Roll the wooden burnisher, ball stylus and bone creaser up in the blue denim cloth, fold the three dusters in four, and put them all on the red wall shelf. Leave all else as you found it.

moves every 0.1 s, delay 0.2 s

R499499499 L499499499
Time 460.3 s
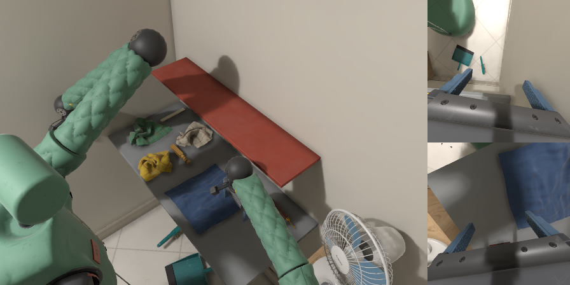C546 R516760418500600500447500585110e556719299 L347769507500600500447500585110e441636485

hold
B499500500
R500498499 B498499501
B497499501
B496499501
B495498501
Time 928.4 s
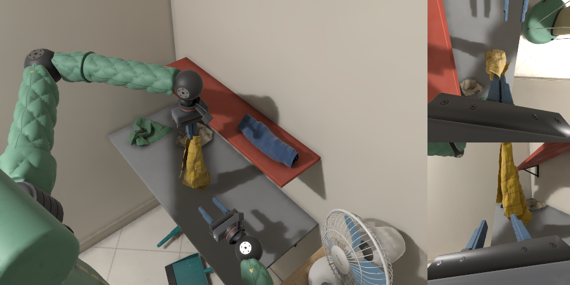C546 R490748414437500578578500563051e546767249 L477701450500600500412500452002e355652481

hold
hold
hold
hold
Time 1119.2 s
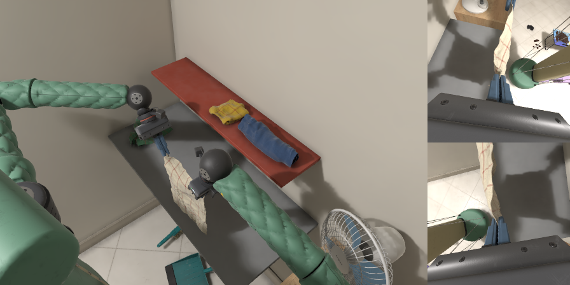C546 R487718404481595524577499563002e576705300 L454718446540577450420502439002e307667459

R498499497499500501500 L498499496
R495500494498500502500 L494500494499500502500
R489502489497501504500 L488502490498500504500
R483504484496501506500 L482505486497500506500
R478506481494500507500 L478507482496500508500
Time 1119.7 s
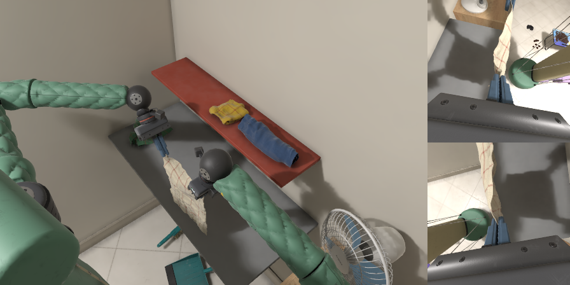C546 R486719403479595523577501563002e576705300 L453718445539577449420501439002e306667459

R476508479493500508500 L475508480495500510500
R476510479493500509500e494512501 L475510481494500510500e496503497
R478513480493501509500e492521497 L477512482494501509500
R481515483494501508500 L480514483494501508500
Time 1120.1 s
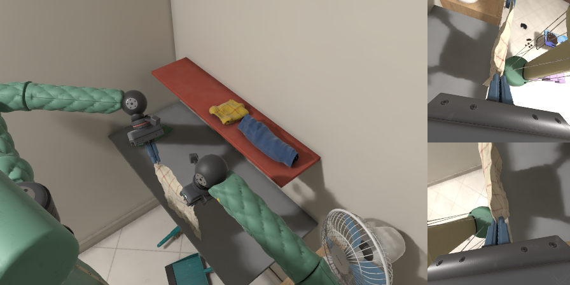C546 R478722396471594516577513562002e575710300 L445722438531578445421489440002e303666456

R483519485495500507500 L482518485495500507500
R488522489496500505500 L488522489497500505500
R493524493498500503500 L493525494498500503500
R497527496 L497527497
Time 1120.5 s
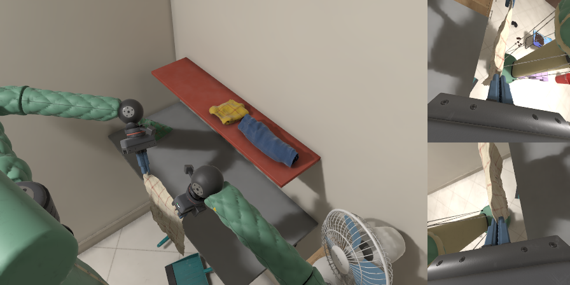C546 R470728390460591508575528560002e572719297 L436728432522576438423475442002e300666454

R499528498 L499528499
R500529499 L500529498
R500529499 L500529499
R502529500 L502528500
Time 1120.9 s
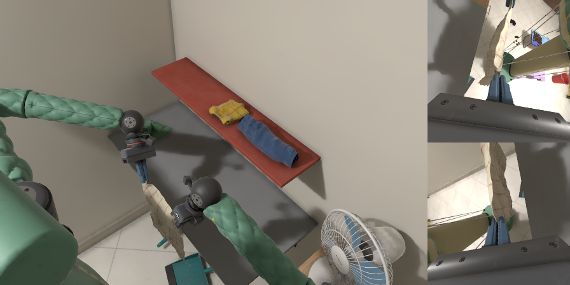C546 R468740388458590506574531559002e570726293 L434740430520575437424471442002e302666455

R504527501501500499500 L504527502501500499500
R508526504501500498500 L508526505502500498500
R511525507502500497500 L511525508503500497500
R513524510503500497500 L513523509503500497500
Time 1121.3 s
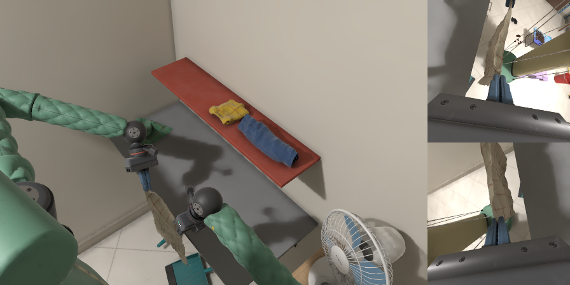C546 R469753389458591506575530559002e568732289 L435753431520575437423472442002e306667459

R514523511503500496500 L514523510503500497500
R516521511503500496500 L515522511503499497500
R516519511503500497500 L517520512503499496500
R519516513503500497500 L519515513503500497500
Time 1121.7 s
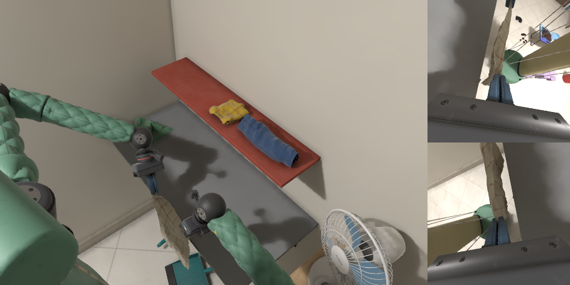C546 R474763393462592509576525560002e568734287 L440763435523576439422477442002e313670463

R521512514502500497500 L521511515503500497500
R523509516502501497500 L522508516503500497500e525505514
R523508517502500497500 L523507517503499497500
R523506517503500497500 L524506518503500497500
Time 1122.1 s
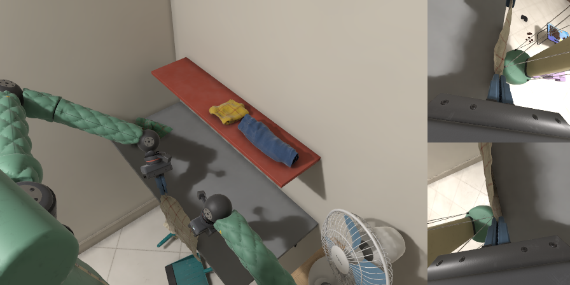C546 R482771399466593512576520561002e568734286 L448771441527577442421483441002e320673468

R523505517503500497500 L524506518502500497500
R524504518503500497500 L524504518503500497500
R525503519503500496500 L524502518503500497500
R524501518503501496500 L524501517504500496500
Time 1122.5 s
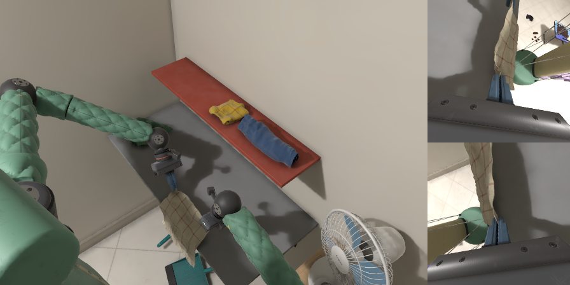C546 R492774407470594515577515562002e568733287 L458774449530578445421488440002e329674472

R524500517504500495500 L524500518504499495500
R525499518504500495500 L525499519504499495500
R524499518504500495500 L524499518504500495500
R524499518505500494500 L525500518505500494500e524503508
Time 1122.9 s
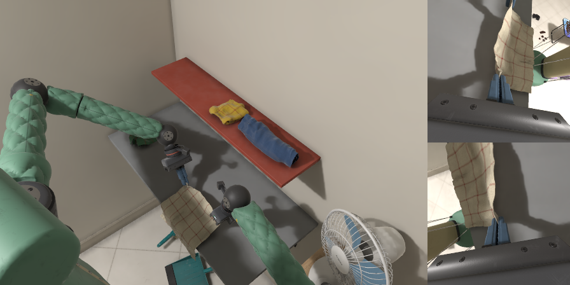C546 R502776415475595519578508562002e569730290 L468776458534579448420495440002e337676475

R526500519506500492500 L526499518506500493500
R526499518507500491500 L526498518507500491500
R526498519508500490500 L525498519508499490500
R524498517508501490500 L523498518508499490500
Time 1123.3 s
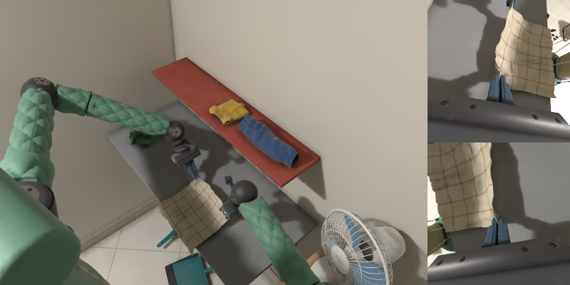C546 R513776423483595525578497563002e570727292 L479776466540579453420505440002e344677478

R521498515508501491500 L520498515507500491500
R515499510506500494500 L515498510505500493500
R508499505503500496500 L508498505503499496500
R503498501501500498500 L503498501
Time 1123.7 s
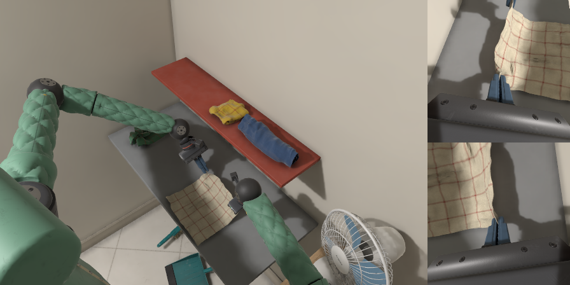C546 R523776431496593536577480561002e571725293 L489776474551577462422522441002e347679479

L500498500501500500500
hold
hold
L500498498
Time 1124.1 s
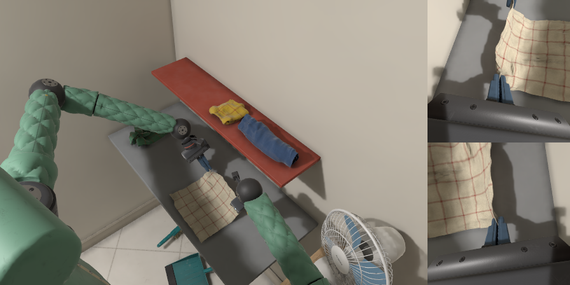C546 R525776433499592538576476561002e571724294 L491776476554576464423526442002e348679479

hold
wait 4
R498497498 L499496498
R497494497 L497494497
R493489494500500501500 L494490494501499502500
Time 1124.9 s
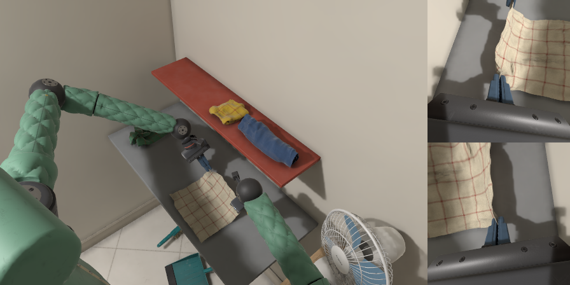C546 R525776433499592538576476561002e571725294 L491776476553577464423526442002e348679479

R490485491 L491486492502499503500
R487484488499500501500 L488483490503499503500
R484483487 L486482489502499503500
R482486486501500500500 L484485487502499501500
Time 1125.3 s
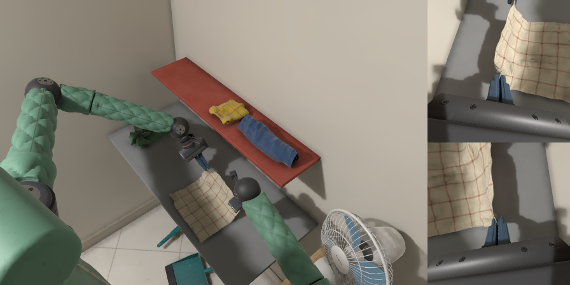C546 R522772431498593538576477561002e571724293 L488772474552579466423525441002e345678478

R481489485502500499500 L483488486502500499500
R481492484502499498500 L482491485502500498500e485495495
R481493484502499497500 L482493485503500497500e487494495
R481496484502500496500 L481495485503500497500e485496494
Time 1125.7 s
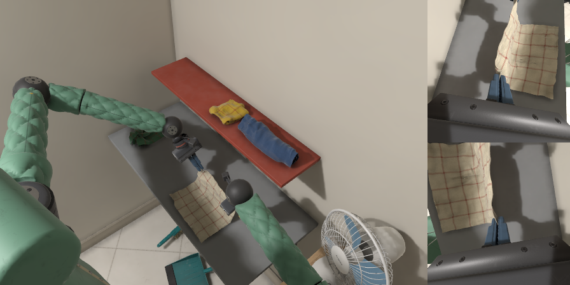C546 R515767425498592539576476560002e572723291 L481767469551580469423526441002e338675476

R481498484503500496500 L481498485503500496500
R481502484504500496500 L482502485503500495500
R481505484504500495500 L483505484504500495500
R481508484504500494500 L483508485505500495500
